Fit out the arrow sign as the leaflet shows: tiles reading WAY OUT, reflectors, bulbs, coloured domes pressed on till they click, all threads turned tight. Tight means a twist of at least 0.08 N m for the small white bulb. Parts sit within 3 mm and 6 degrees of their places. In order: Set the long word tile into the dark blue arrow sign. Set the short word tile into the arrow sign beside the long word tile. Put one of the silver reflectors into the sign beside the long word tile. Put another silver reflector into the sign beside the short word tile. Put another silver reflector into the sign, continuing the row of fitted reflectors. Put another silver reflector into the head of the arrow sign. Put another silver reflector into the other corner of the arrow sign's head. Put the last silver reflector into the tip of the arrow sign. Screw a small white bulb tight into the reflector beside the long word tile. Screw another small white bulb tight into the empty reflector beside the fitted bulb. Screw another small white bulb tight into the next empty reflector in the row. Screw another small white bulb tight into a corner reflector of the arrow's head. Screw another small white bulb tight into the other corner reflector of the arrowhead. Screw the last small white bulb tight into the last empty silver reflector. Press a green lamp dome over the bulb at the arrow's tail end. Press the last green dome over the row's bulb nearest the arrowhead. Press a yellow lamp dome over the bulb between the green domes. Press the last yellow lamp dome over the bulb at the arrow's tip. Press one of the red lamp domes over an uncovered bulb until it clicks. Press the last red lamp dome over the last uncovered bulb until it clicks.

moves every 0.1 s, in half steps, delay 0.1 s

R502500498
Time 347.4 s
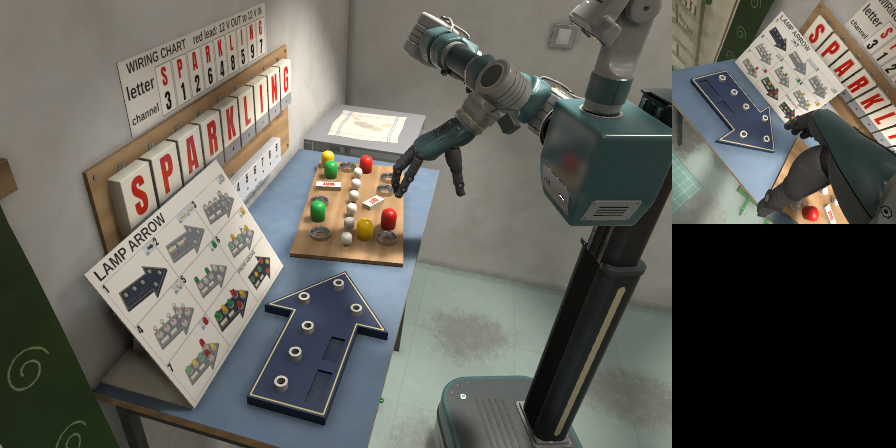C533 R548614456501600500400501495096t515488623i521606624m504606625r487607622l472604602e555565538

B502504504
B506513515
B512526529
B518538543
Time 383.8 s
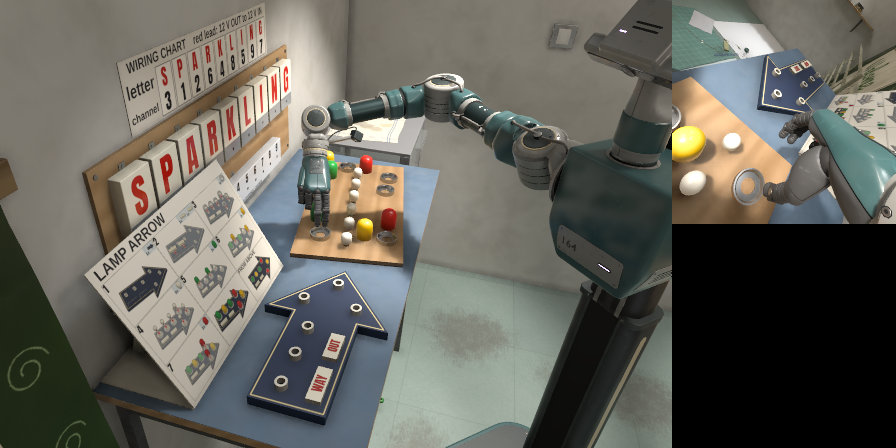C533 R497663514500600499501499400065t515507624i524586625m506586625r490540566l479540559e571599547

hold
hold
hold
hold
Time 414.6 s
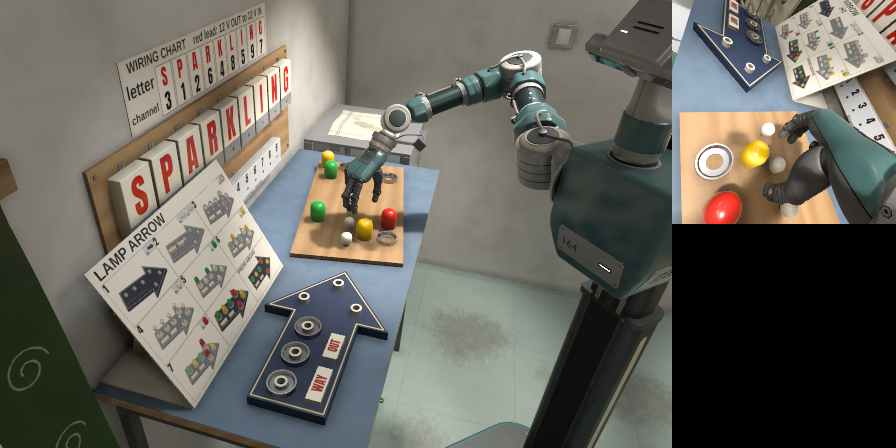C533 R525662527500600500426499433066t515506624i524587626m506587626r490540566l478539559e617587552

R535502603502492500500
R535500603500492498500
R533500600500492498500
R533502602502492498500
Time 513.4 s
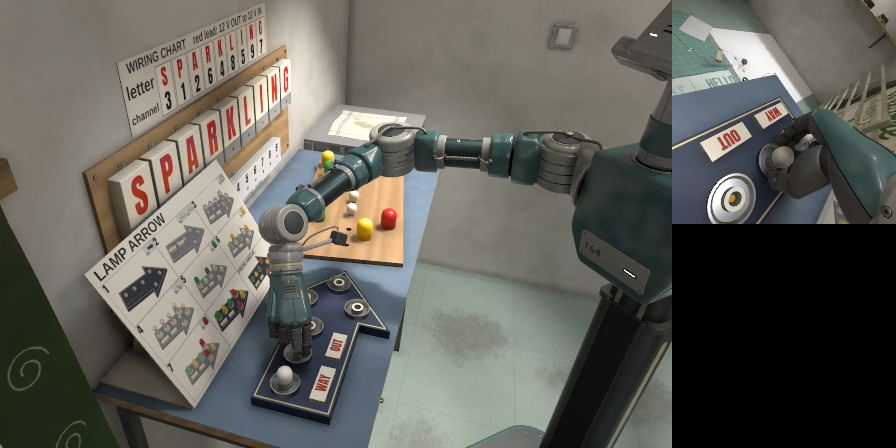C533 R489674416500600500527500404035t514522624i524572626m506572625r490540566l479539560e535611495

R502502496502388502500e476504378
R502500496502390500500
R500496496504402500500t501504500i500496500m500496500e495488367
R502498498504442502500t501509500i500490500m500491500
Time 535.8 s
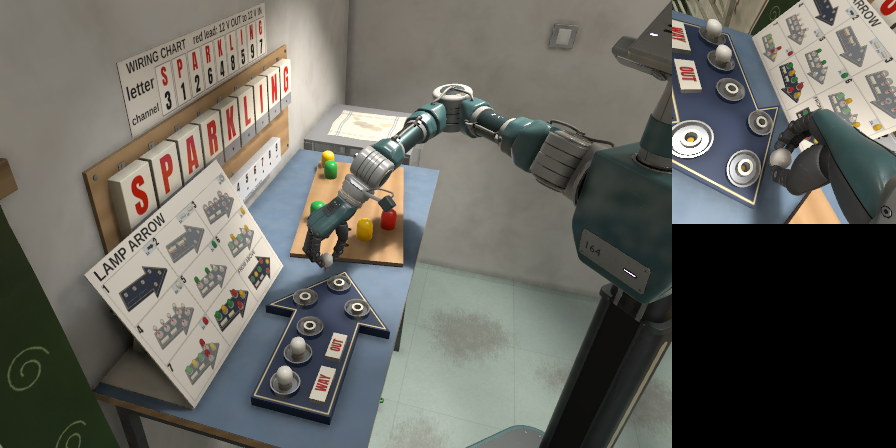C533 R501667467500600500411500455019t515530624i524563625m506564625r490543556l478542551e575604541

R476500386498476500500t501518494i499493498m500489496
R477502390498476502500t501520494i499492498
R479504394500476502500e436476438
R484512411500476500500m499488495e448478442
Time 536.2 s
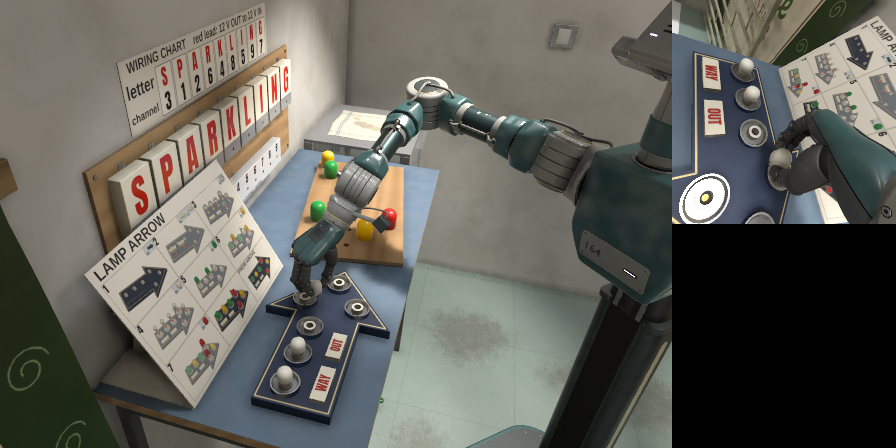C533 R496667444500600500420500440019t515530624i524563625m507565626r490543556l478542551e557597528

R488518433500476500500e463492455
R494516464500482502500e482502477
R499508486t501518494
Rt501512496i499495498m500491496
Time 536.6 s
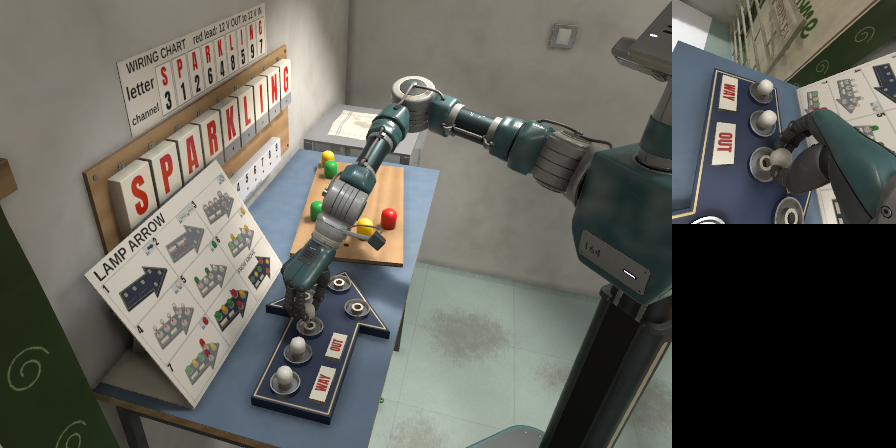C533 R493670432500600500430500429019t515530624i524563625m506564626r490543556l478542551e547594516

hold
Rt501513496
R506502496i499496499m499492497
R510504497
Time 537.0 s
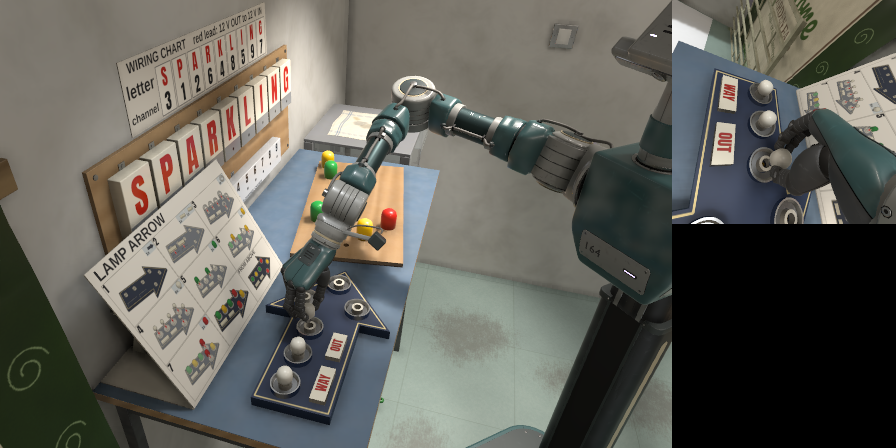C533 R493670433500600500430500429020t515529624i524563625m507564625r490543556l478542551e547594516

R510508497
R506510496
R504510496
R502510498
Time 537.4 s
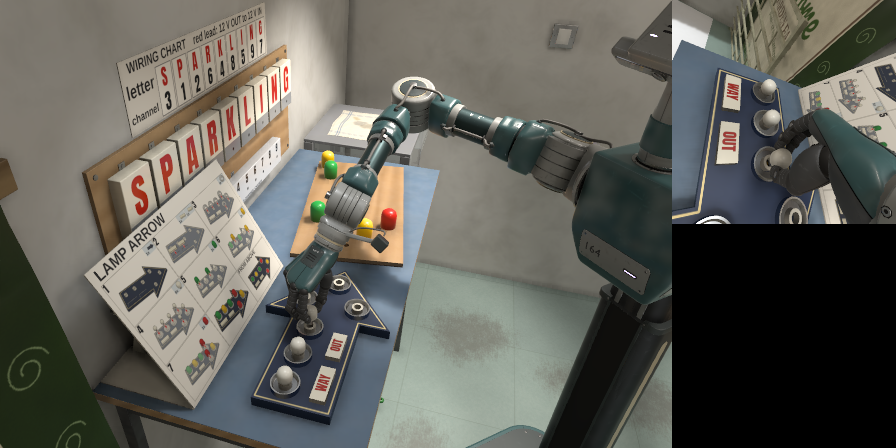C533 R494671432500600500430500429020t515529624i524563625m506564625r490543556l478542551e547594517

R502510498
R502510498
R502510496
R502506498
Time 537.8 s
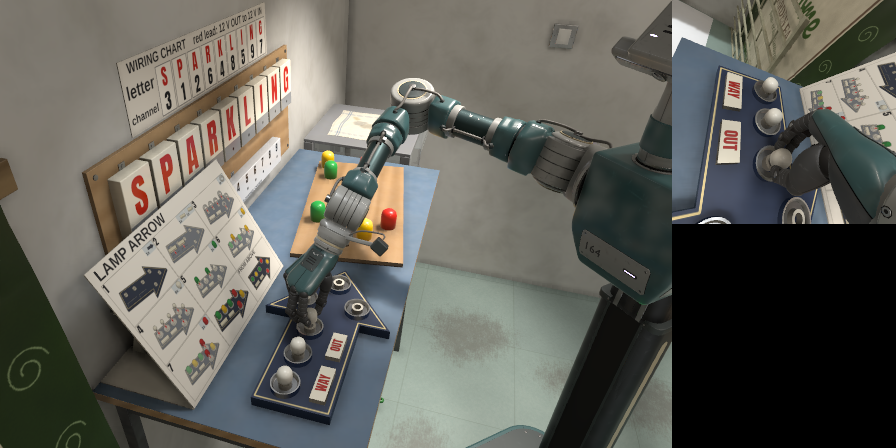C533 R494673432499600500430500429019t515530624i524564625m506565625r490543556l478542551e547595516

R504504498500500498500t501515496i499494498m500490496
Rt501517495i499493498m500489496
Rt501519494i499492498m500488495
hold
R502504500500502500500
R502504500500508500500
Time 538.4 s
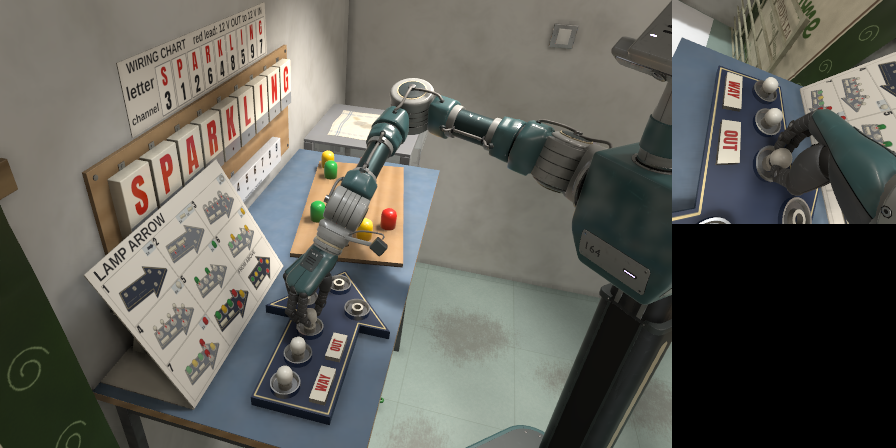C533 R494673432500600500430500429019t515530624i524563625m506564625r490543556l478542551e547595516

R502504500502528498500
R504504498502556498500
R502504498500574500500
R502504498498590500500
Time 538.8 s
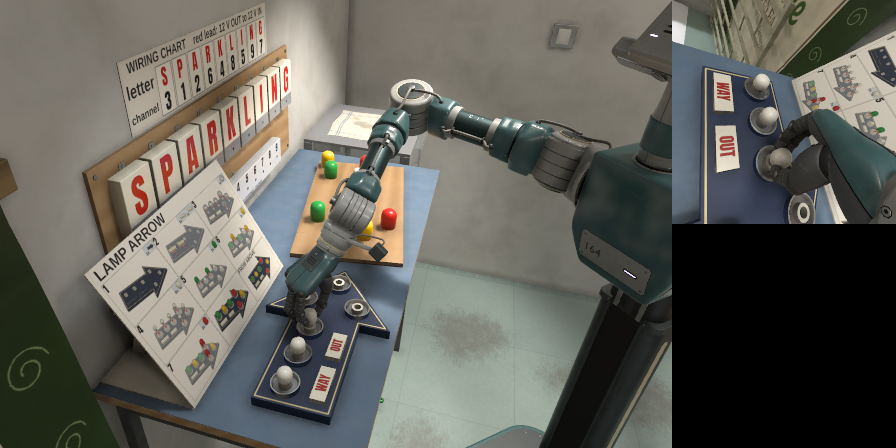C533 R494673432501600500417501445019t515530624i524563625m507565625r490543556l478542551e546596515

R502504496500604500500
R500504496500612500500e459502425
R500504496500616500500
R500504496500616498500
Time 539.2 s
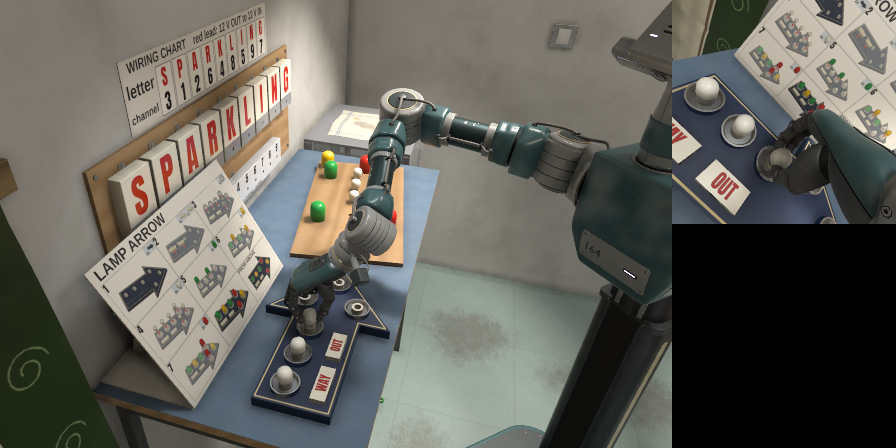C533 R494673432500600499401500513019t515530624i524563625m507565625r490543556l478542551e539597503

R500504498500614498500e470518414
R502504498500614498500
R502504498500616498500e485522431
R502504498500614498500e488520437
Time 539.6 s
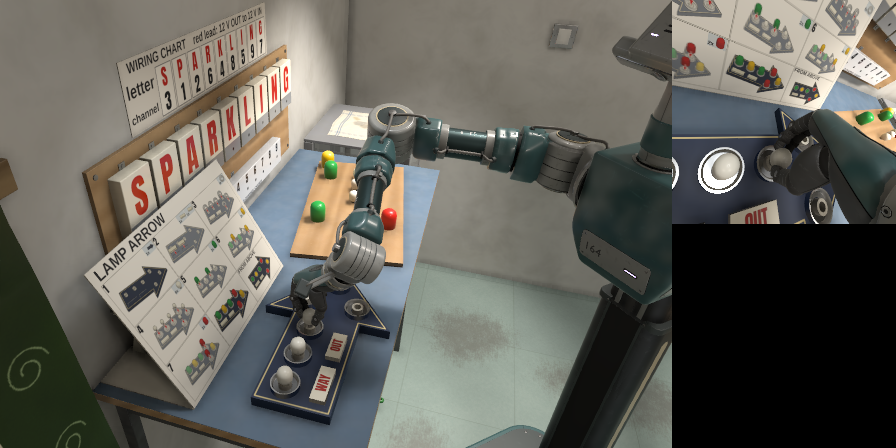C533 R493673432499600499442500582019t515530624i524563625m507564625r490543556l478542551e532600484

R502504498500610498500t502516495i499493498m499490496
R502504498500574498500t501507498i499497499m500496498
R502502498500528498500t500499500i500501500m501500500
Rt500499500m500501500e500450496
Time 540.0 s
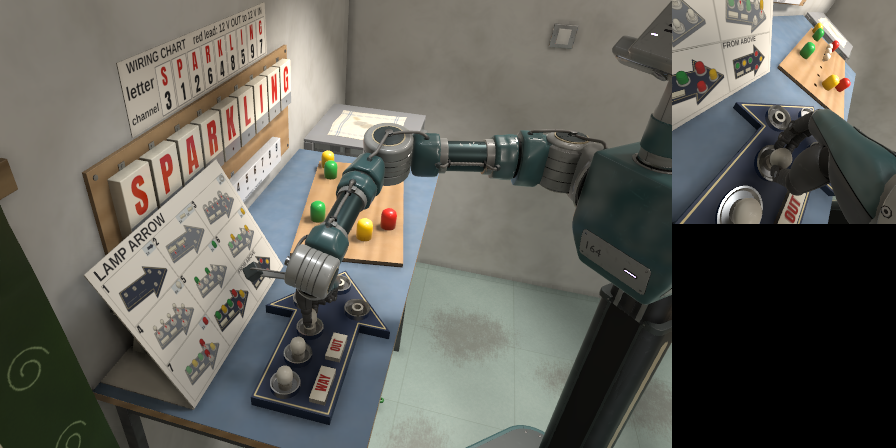C533 R493673433500600501511500599019t515530624i524563625m506565625r490543556l478542551e530604472

R504502496498494500500t500499500i500502500m500502500
R502502496500462500500t500498500i500502500m500502500
R502502498500422502500t500496500i500504500m500504500
R502500498500400502500t500495500i500506500m500506500r500500503l500500503
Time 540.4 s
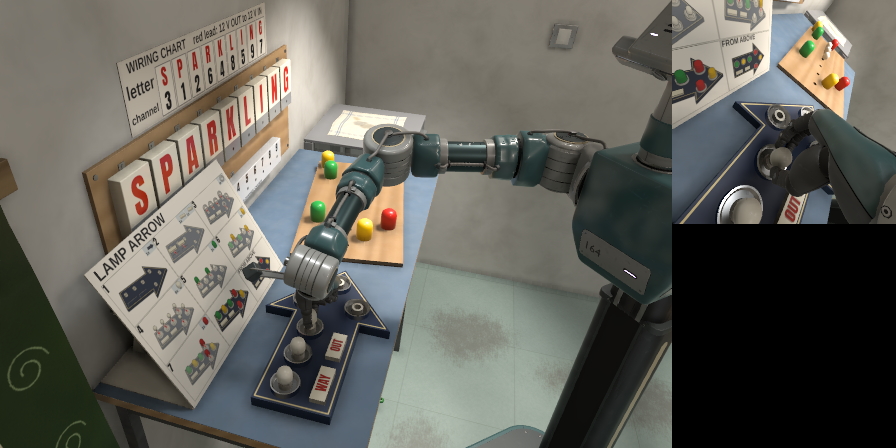C533 R493673432500600500502500600024t515528624i524566625m507567625r490543556l478542551e530604473

R504500500502394500500t500496500m500504500r500498506l501498505
R504498498502394500500r500499504l501497504e518416559
R504500498502394500500r500498505l501498504
R504496500500394502500
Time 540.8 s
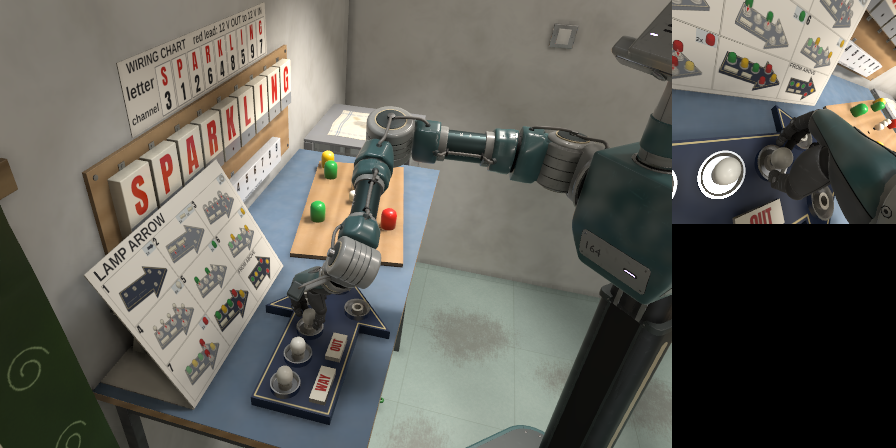C533 R493674432500600500433500574035t515523624i524572625m507572625r490542561l479540556e532596485

R504502502500394500500r500499503e539498609
R502500502500394500500r500500502l500500502
R504500498500396500500r500500502e547528601
R502500500500402502500
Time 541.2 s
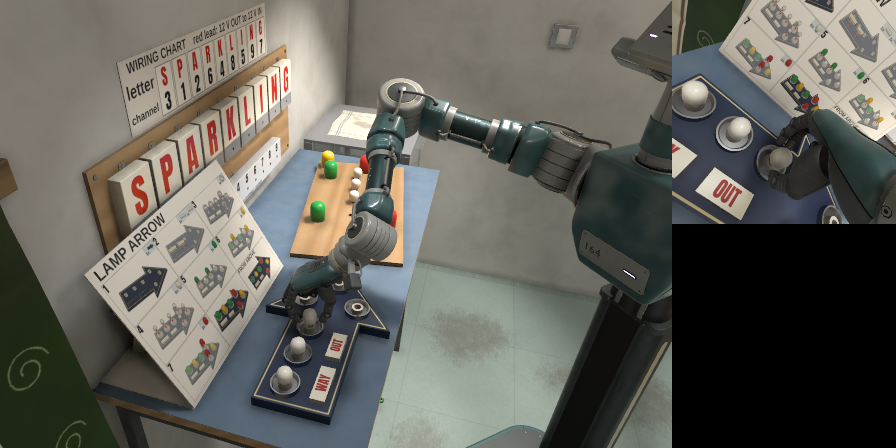C533 R494673432501600500400501506035t515522624i524572625m507572625r490540565l479539559e539591502

R500502504500410502500
R498502504500418500500
R498500502498430500500
R496498500498440500500
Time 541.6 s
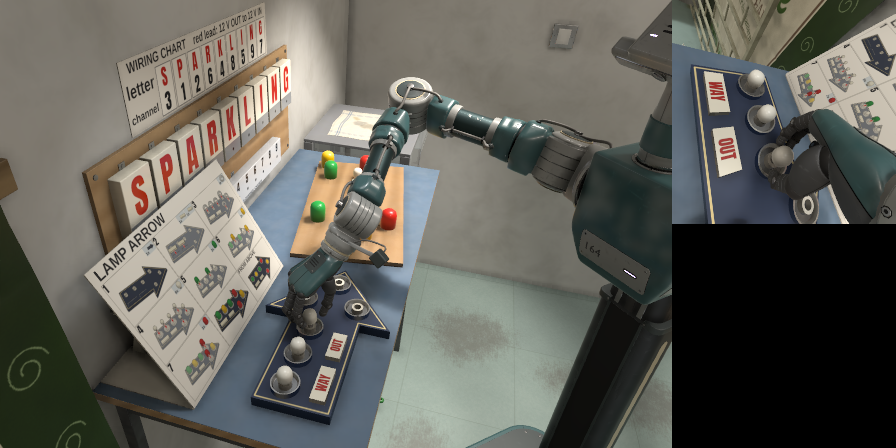C533 R495673433501600501419501442035t515522624i524572625m507572625r490540566l478539560e545594514

R498500500500444500500
R498502498500444500500e503526508
R500502498500442500500
R502502500500440500500
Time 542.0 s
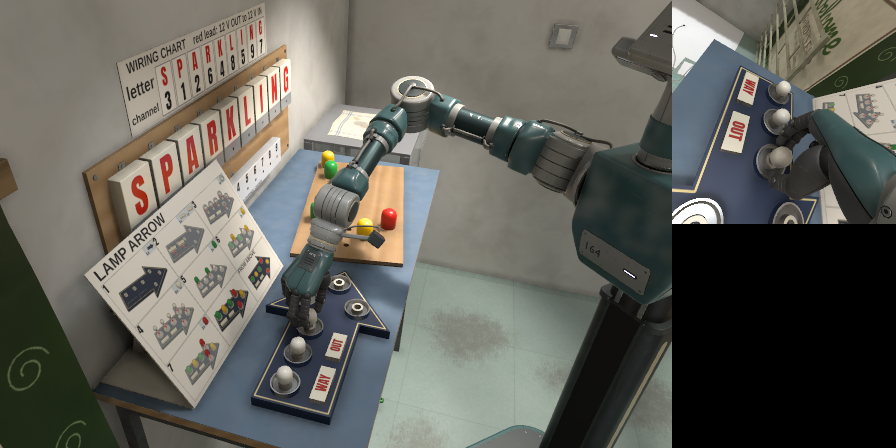C533 R494673433500600501450501413035t515522624i524572625m507572625r490540566l478539560e546595516

R502500498500436500500
R502502496500424500500
R502500496500412500500
R502500496500402500500
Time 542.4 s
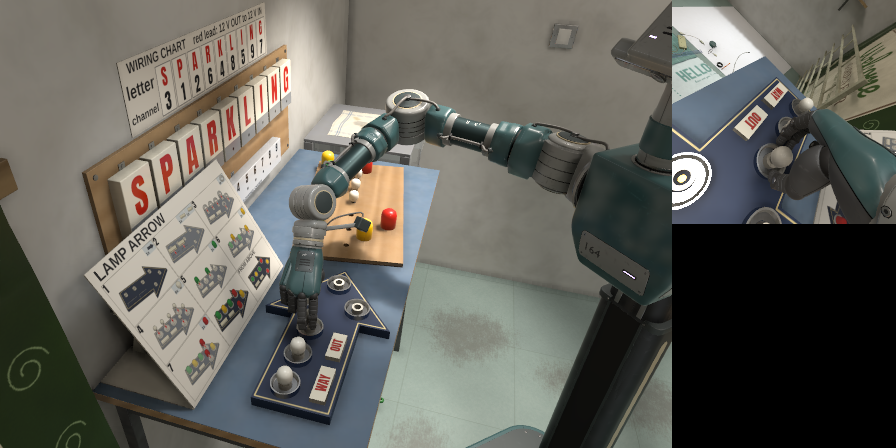C533 R494673433500600501496501400035t515522624i524572625m507572625r490540566l478539560e544601512

R502502498500396500500e459518421
R502502498500394500500
R500500496502392502500
R502502498504392502500e467510396
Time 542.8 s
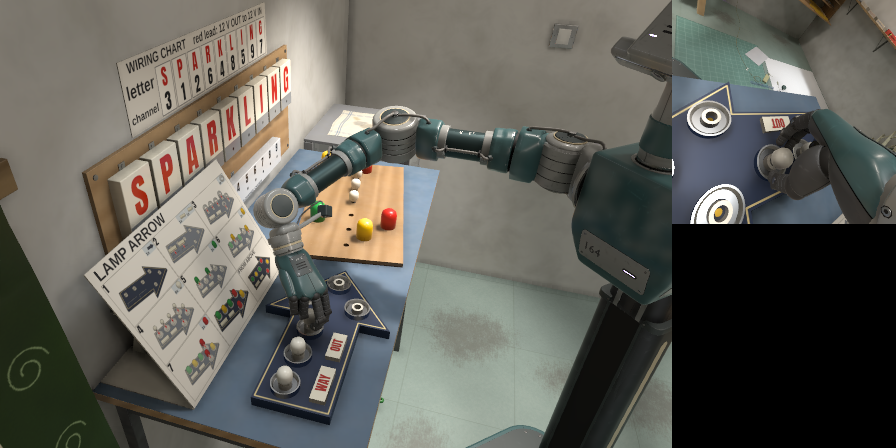C533 R494673433500600499564499423035t515522624i524572625m507572625r490540566l478539560e536605497

R502502498504392502500
R500500498504392502500e484496407
R500500498504396500500t500501500i500499500m500498500
R500498498504432500500t500506500i500493500m500493500
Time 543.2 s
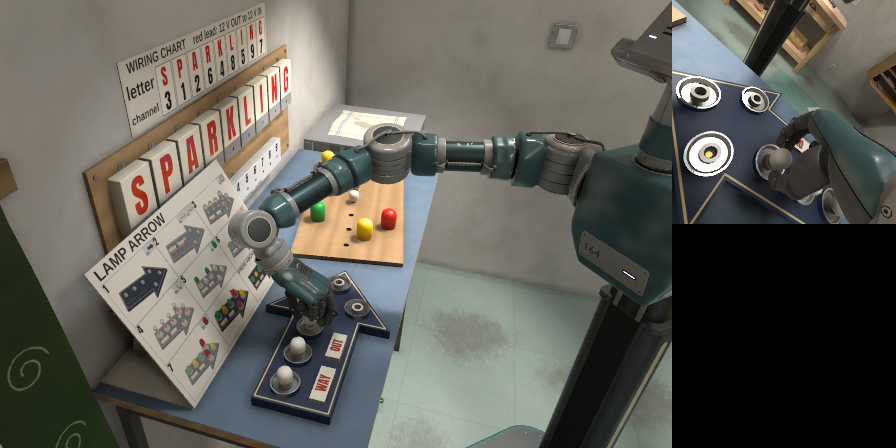C533 R493673433500600498599500490035t515522624i524572625m507572625r490540566l478539560e530606476

R502500500504478502500t500511500i500489500m500488500
R502500504504536502500t500510500i500488500m500489500
R502502504502584500500t500501499i499500499m500500499e508508563
R502504504500608500500t502510497i498498498m499498497r500500498l501500498
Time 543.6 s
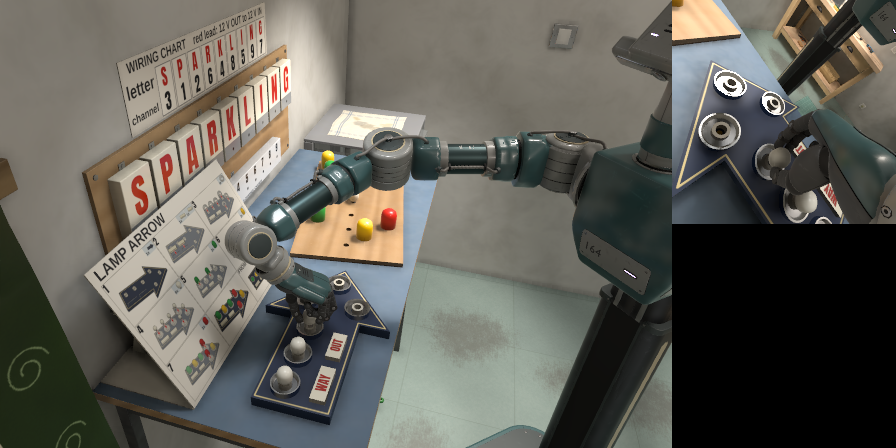C533 R493673432500600500600500509021t514528625i525564626m507564626r490540566l478539560e530606472

R502502502500614500500t504518494i498495497m499494496r500500497e521502608
R504500500500616500500t504519494i499492498m499492497r500500497l501500497
R506500500498616500500t504519494i499490497m500490496r500500497e538492619
R506500500498616500500r500500497l501500497
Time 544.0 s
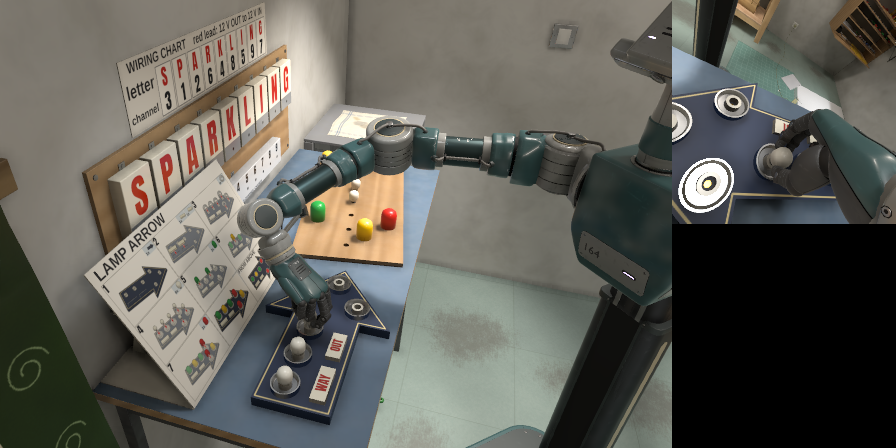C533 R493673433500600501576500435020t514530623i524565625m506565625r490540563l479539557e534606491

R506500500498616500500r500500497e549482604
R506500500498604500500r500500497l500500498
R504500500500590502500r500501497l500500498e538472559
R504500500500580502500
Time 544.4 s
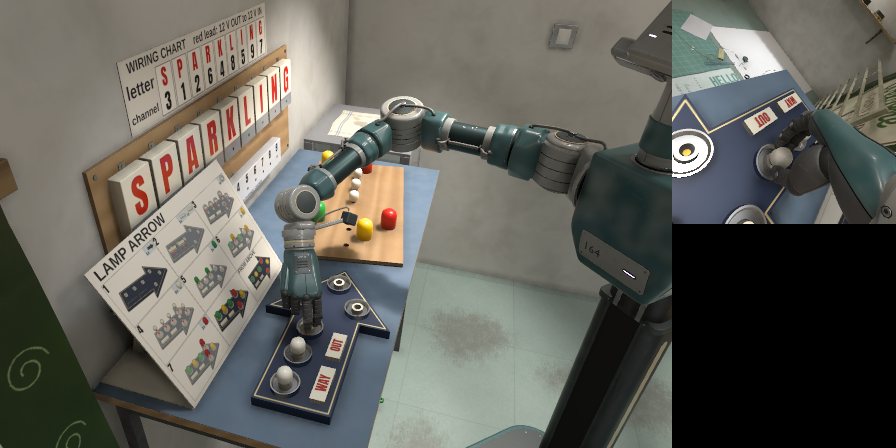C533 R494674433501600500506500400019t514530624i524564625m506565625r490540560l479539554e542602511

R504500500500572502500r500501498l500501498
R504500498498564500500
R506500498498560500500
R506500498500558500500r500501499l500501499e511498515
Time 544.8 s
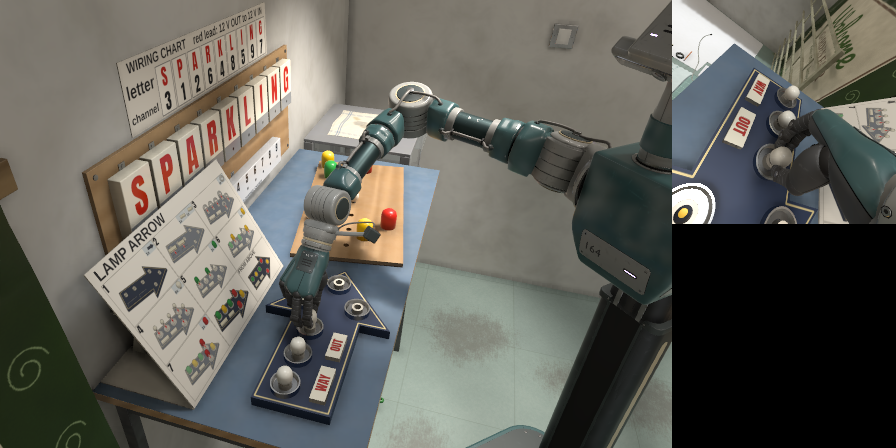C533 R494674433501600500455501411019t515530624i524565625m506565625r490541557l479540552e546596516

R506500496500562500500
R504500496500566500500
R504500496500566502500i498489497r499501499l500501500
R504500494500574502500
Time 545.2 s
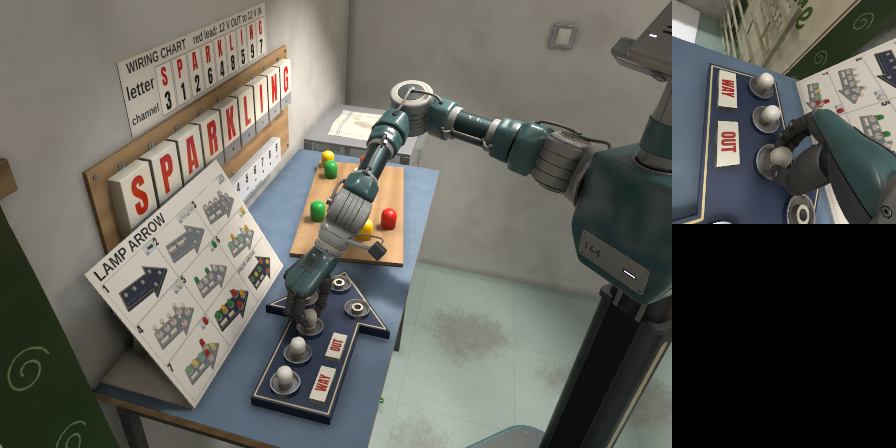C533 R494674433501600500421501439019t515531624i524565625m507565625r490542556l478541551e546596516

R502500494500590500500e474502462
R502500494500602500500
R502500494500610500500e461500427
R500500494500614500500
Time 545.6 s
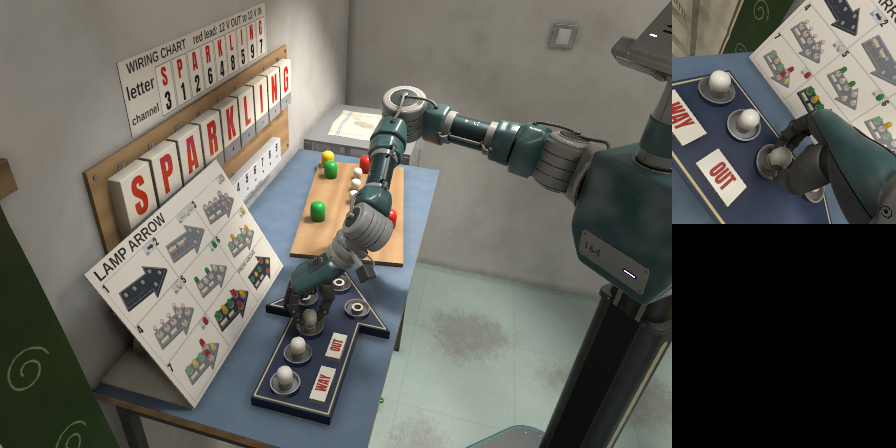C533 R494674433501600499400500497019t515530624i524565625m506565625r490543556l478542551e540597507

R500500494500614500500e466506414
R500500496500614498500
R500498496500616498500
R500500496502598498500e486522439
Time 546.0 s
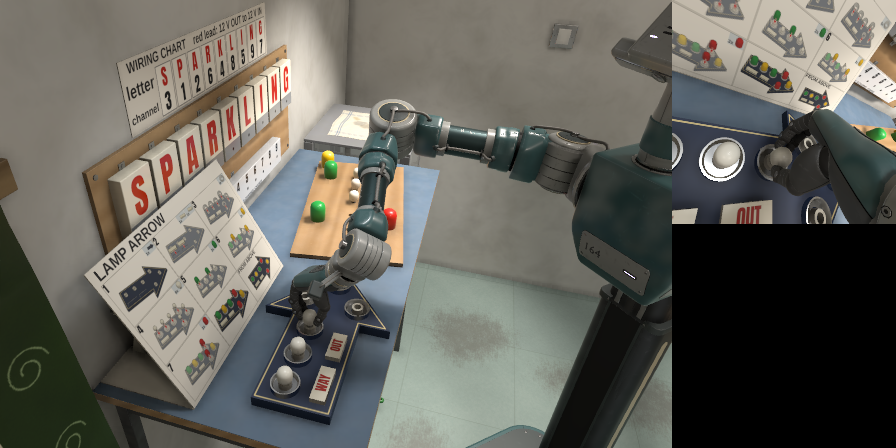C533 R494674432500600499430501572019t514530624i524564625m506564625r490543556l478542551e533599488

R500500496502554500500
R502498496500518500500
hold
hold
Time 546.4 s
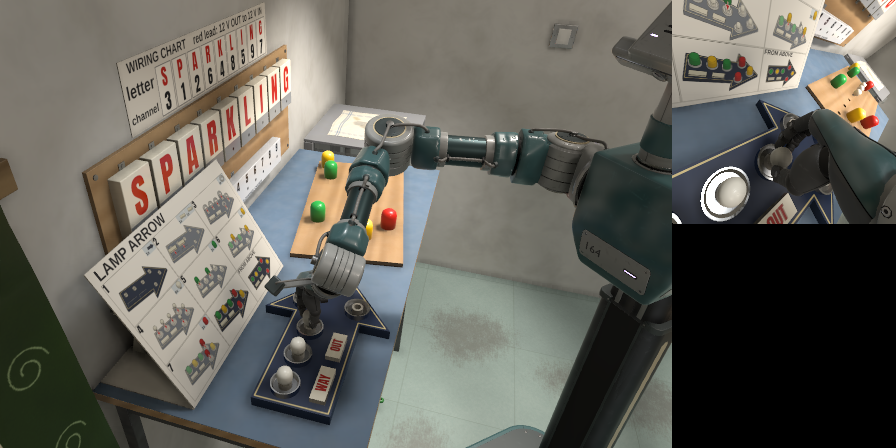C533 R493674432500600500469500595019t514530624i524564625m506564625r490543556l478542551e531602479

hold
R500498496500496500500t503516495i498491497m499492497
R500498498500492500500t501507498i499496499m500496499
Rt500499500i500501500m501500500
R502500498500490500500t500499500m501501500
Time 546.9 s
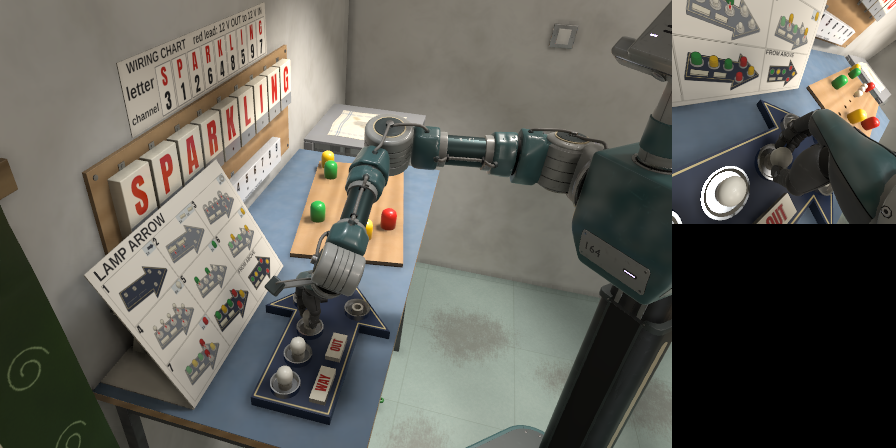C533 R493674432500600500466500594020t514530624i524565625m506565625r490543556l478542551e531602479

R502500496500454502500t500499500i500502500m500502500
R502500498502412502500t500498500i500502500m500502500e515480569
R504500500502390500500t500495500i500504500m500504499r500500501
R504500500502386500500t500495500i500504500m500505499r500497503l500500503e533484602
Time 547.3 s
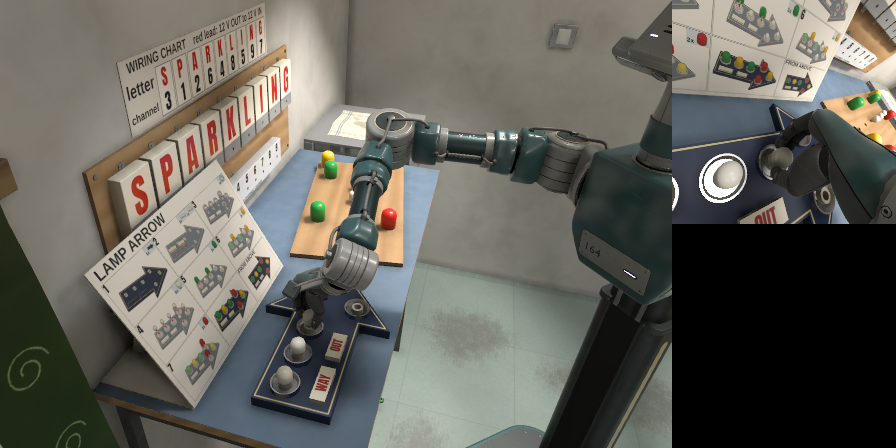C533 R493674432500600500438500578025t514528624i524567625m507568625r490543556l478542551e532600485

R504500500500386500500t501496500m500503500r500498506l501498505
R504500500500386500500r500499504l500499503e549496607
R504502502500388502500r500500503l501498504
R504502502500392502500r500500502l501499504e550498586
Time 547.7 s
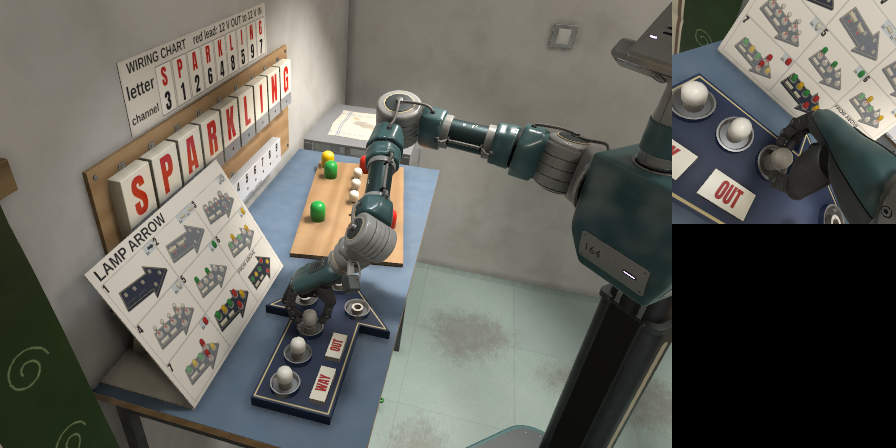C533 R494674432501600501400501507034t515523624i524571625m507572625r490540561l478540555e539597504

R502500502500408500500l501499503e538490559
R500500500498424500500r500500502l500500502
R500502500498434500500r500500502
R498502502500438500500r500500502
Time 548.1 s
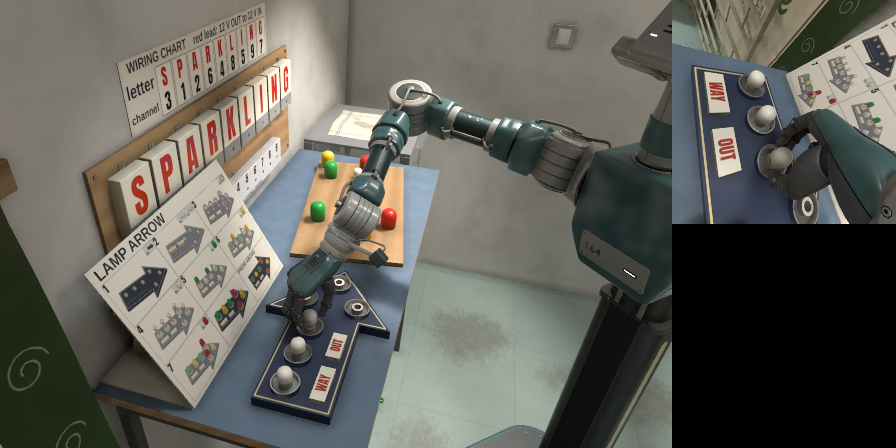C533 R495674432500600501419501442034t515523624i524571625m507572625r490540564l479539559e546595515

R498500500500442500500r500500502
R500500498500442500500
R502502498500442500500
R502504498500438500500
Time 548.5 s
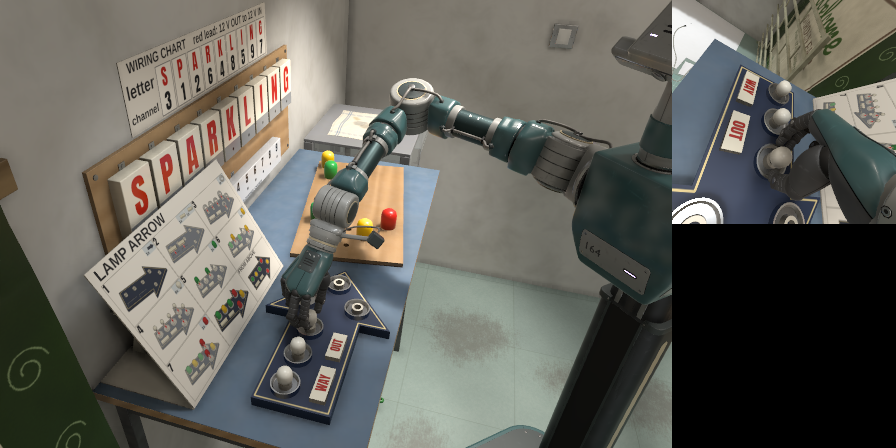C533 R494674433500600501451501413034t515523624i524571625m507572625r490540566l478539560e546595516

R502502498500430500500
R502500496500422500500
R502500496500412500500
R502500498500398500500e464524435
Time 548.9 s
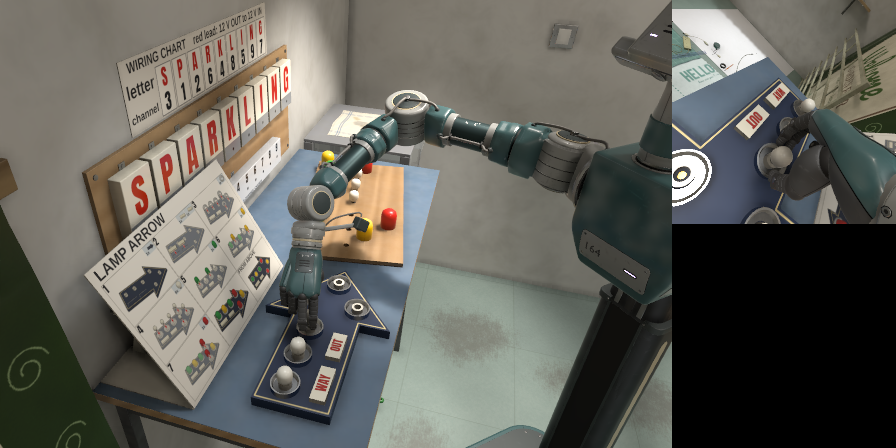C533 R494674433500600501498501400034t515522624i524571625m507572625r490540566l478539560e543601512

R502502498500388500500
R502502496500384500500
R502502496502384500500e465508391
R500500498504386502500
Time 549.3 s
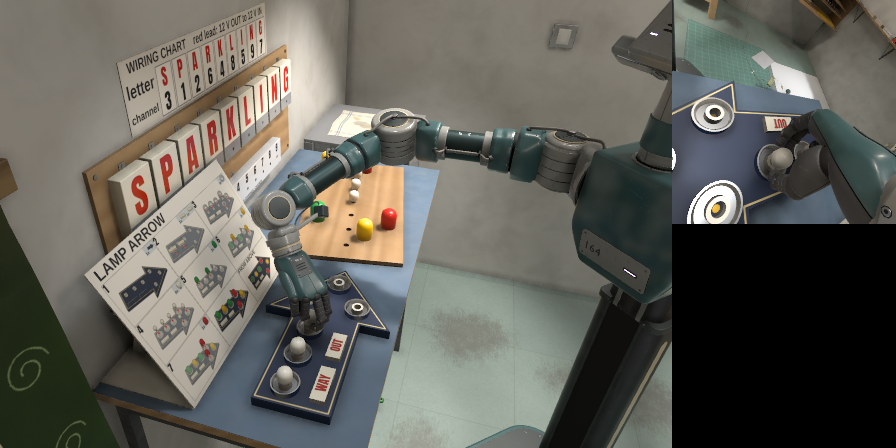C533 R494674433500600499569499427034t515522624i524571625m507572625r490540566l478539560e535606495

R500498498504386502500
R502500498504384502500e488496411
R502500498504410502500t500504500i500495500m500495500
Rt500510500i500490500m500490500
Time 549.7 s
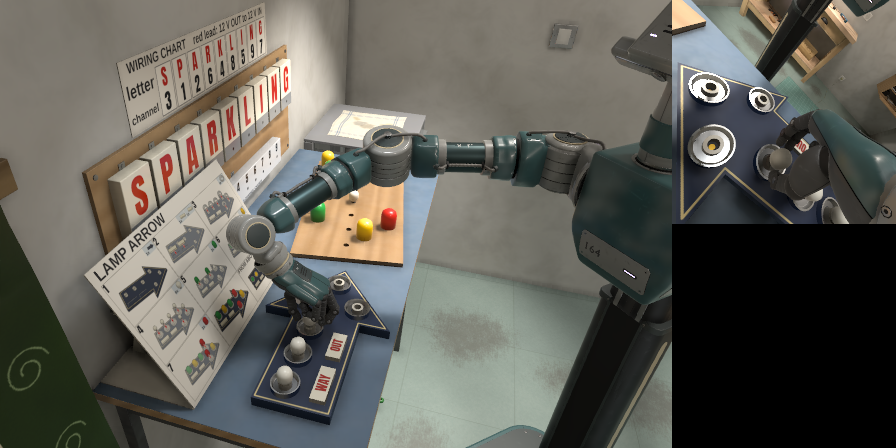C533 R493674433500600498600500502034t515522624i524571625m507572625r490540566l478539560e530606474

R500500504504518500500t500510500i500489500m500489500
R502500504502572500500t500503500i500495500m500496500
R502502504500604500500t501503499i499498499e510508585
R502502504500616500500t503511497i498495498m499495498r500500498l501500498
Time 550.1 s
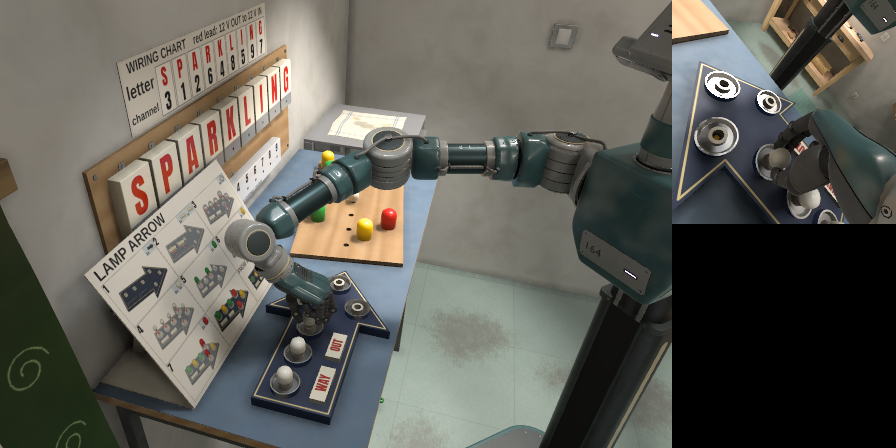C533 R493673433500600500600500498022t513527625i524564626m507564626r490540566l478539560e530606474

R502502502500616500500t504519494i498492497m499491496r500500497e530494616
R504502500500616500500t504520494i499490497m499489496r500500497l501500497
R504502500500616500500t504520494i499489497r500500497
R504500502498618500500m500489496r500500497l501500498e551488612
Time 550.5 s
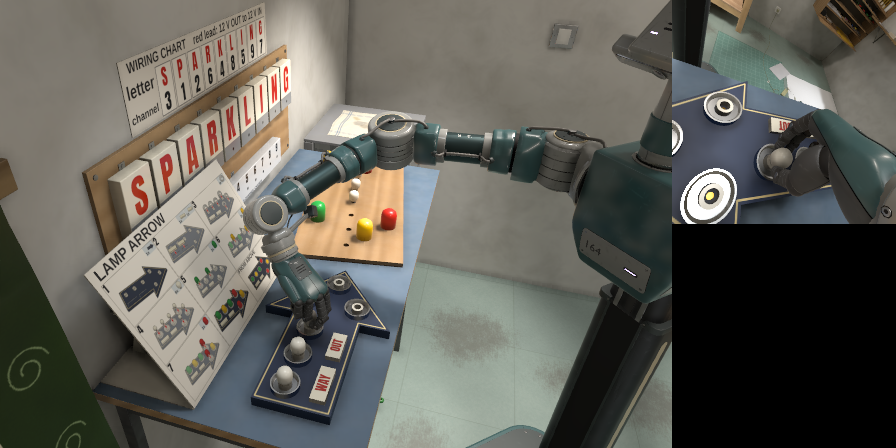C533 R493674433500600501566500425020t514529624i524564625m506564625r490540563l479539557e535605495

R504500502498608502500r500500497l501500498
R504500500498594502500i498489496m500489495r500500497l500500498
R504502500500582500500e531468544
R504502500500574500500t503519494i498488496r500501497l500500498
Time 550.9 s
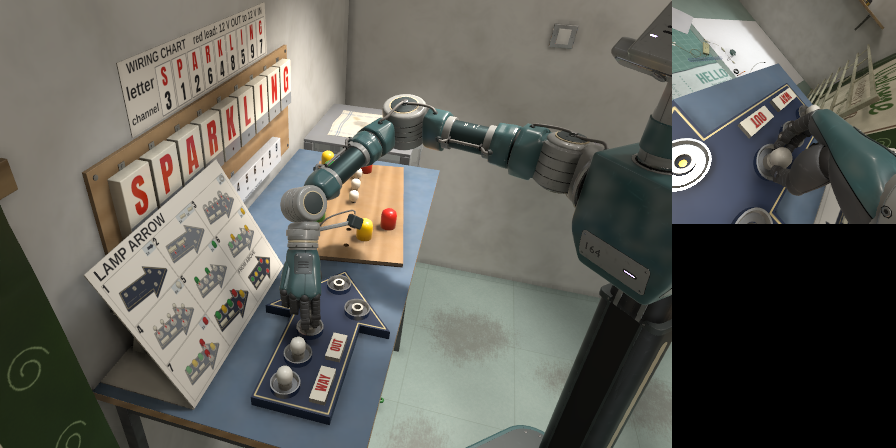C533 R494674433500600501496501400019t515530624i524564626m506564626r490540560l479539554e543602512

R504500500500566502500
R506500500498560502500
R506500498498558500500r500501499l500501499e511498515
R506500498500560500500
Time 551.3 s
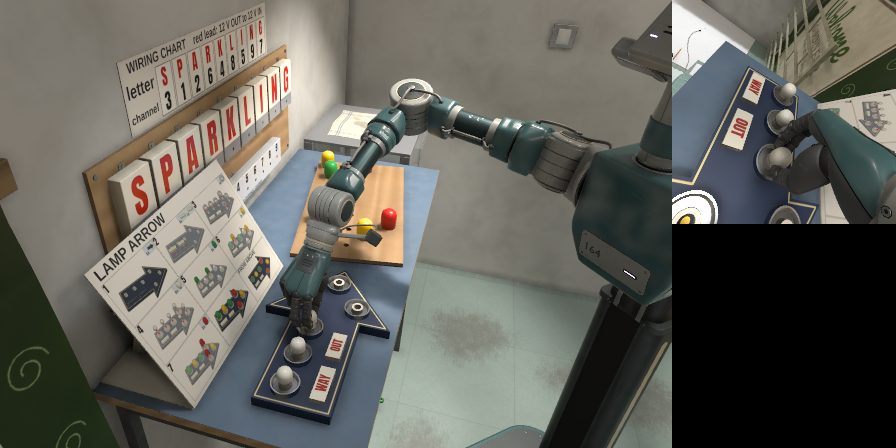C533 R494674433500600500449500414019t515530624i525564625m506564625r490541557l479539553e546595515

R506500498500564500500
R504500496500566500500t502518494m499488495r500501499l500501499
R504500496500572500500
R504500496500584500500
